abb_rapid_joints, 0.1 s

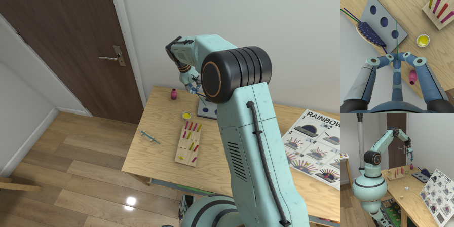R joints -29 48 67 -26 74 -63, 562 201 207, 4 -42 -91, -20 89 -42, 0, tips 0 -8 147, 7 4 147, -7 4 146. Torso joints 317. Base. Head 12 57. Camera 37 225 756, 53 11 -84, 21 -98 0
MoveAbsJ [-29.0,47.9,66.8,-26.0,73.9,-62.6], vmax, fine, tool0;
g_MoveTo 0.3;
Set_thumb [0.0,-8.5,146.7];
Set_index [7.3,4.3,147.1];
Set_middle [-6.6,3.6,146.3];
Set_torso [317.0];
Set_base [0.0,0.0,0.0];
Set_head [12.1,57.0];

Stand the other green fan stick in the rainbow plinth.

MoveAbsJ [-28.0,53.1,59.1,-25.5,74.6,-80.6], vmax, fine, tool0;
g_MoveTo 0.0;
Set_thumb [0.0,-6.3,145.2];
Set_index [4.4,0.7,145.1];
Set_middle [-5.4,3.4,145.4];
Set_base [0.0,0.1,0.0];
Set_head [12.0,56.9];
